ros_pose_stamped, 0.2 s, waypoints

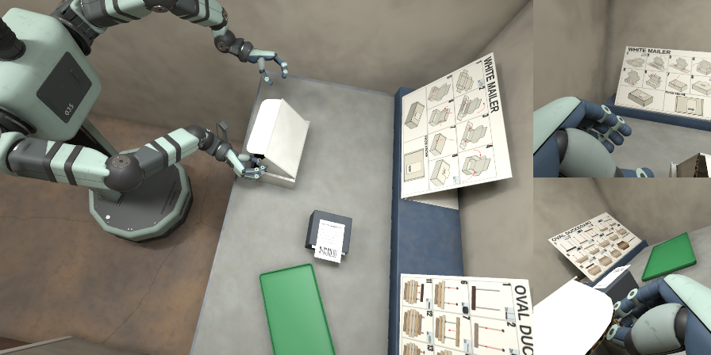R 668 18 925, 92 37 -16, 38 -93 1, 1, tips 13 36 104, 19 48 105, 3 51 103, -10 54 101. L 634 301 993, 65 -57 -51, -73 -64 -23, 37, tips 13 -15 104, 18 -64 105, 3 -65 105, -10 -65 102. Base. Camera 736 -357 1744, -5 38 -92, 96 26 5
right_pose: {position: {x: 0.6676, y: 0.0178, z: 0.9249}, orientation: {x: -0.748, y: -0.148, z: -0.636, w: 0.121}}
right_gripper: {position: 0.0008}
right_thumb: {thumb_x: 0.0131, thumb_y: 0.0361, thumb_z: 0.1038}
right_index: {index_x: 0.0191, index_y: 0.0480, index_z: 0.1053}
right_middle: {middle_x: 0.0034, middle_y: 0.0510, middle_z: 0.1030}
right_ring: {ring_x: -0.0099, ring_y: 0.0545, ring_z: 0.1013}
left_pose: {position: {x: 0.6336, y: 0.3013, z: 0.9931}, orientation: {x: 0.765, y: -0.410, z: 0.485, w: 0.110}}
left_gripper: {position: 0.0373}
left_thumb: {thumb_x: 0.0126, thumb_y: -0.0147, thumb_z: 0.1045}
left_index: {index_x: 0.0175, index_y: -0.0645, index_z: 0.1052}
left_middle: {middle_x: 0.0033, middle_y: -0.0647, middle_z: 0.1051}
left_ring: {ring_x: -0.0104, ring_y: -0.0647, ring_z: 0.1023}
base: {forward: 0.0000, left: 0.0000, turn_left: 0.000}

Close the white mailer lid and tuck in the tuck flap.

right_pose: {position: {x: 0.6674, y: 0.0186, z: 0.9239}, orientation: {x: -0.752, y: -0.153, z: -0.630, w: 0.120}}
right_gripper: {position: 0.0000}
right_thumb: {thumb_x: 0.0123, thumb_y: 0.0493, thumb_z: 0.0983}
right_index: {index_x: 0.0163, index_y: 0.0350, index_z: 0.1001}
right_ring: {ring_x: -0.0099, ring_y: 0.0544, ring_z: 0.1013}
left_pose: {position: {x: 0.6357, y: 0.2975, z: 1.0130}, orientation: {x: 0.761, y: -0.473, z: 0.434, w: 0.098}}
left_gripper: {position: 0.0414}
left_thumb: {thumb_x: 0.0126, thumb_y: -0.0120, thumb_z: 0.1045}
left_index: {index_x: 0.0175, index_y: -0.0672, index_z: 0.1052}
left_middle: {middle_x: 0.0033, middle_y: -0.0674, middle_z: 0.1051}
left_ring: {ring_x: -0.0104, ring_y: -0.0674, ring_z: 0.1023}
base: {forward: -0.0006, left: 0.0006, turn_left: -0.001}
